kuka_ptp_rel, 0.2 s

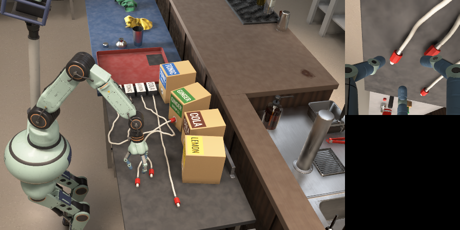R joints 26 21 111 -21 34 3, 396 -274 87, 2 -30 -95, 98 -18 8, 69, tips 0 -42 147, 37 21 146, -37 22 147. Torso joints 261. Base. Camera 194 -1452 1504, 21 72 -67, 97 -23 7

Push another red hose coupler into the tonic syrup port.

PTP_REL {A1 0.11, A2 2.84, A3 0.41, A4 -3.11, A5 -2.90, A6 3.42}
GRIP(60.4)
SET_thumb({thumb_x 0.0, thumb_y 2.4, thumb_z 0.1})
SET_index({index_x -1.6, index_y -0.8, index_z 0.0})
SET_middle({middle_x 1.6, middle_y -1.8, middle_z 0.0})
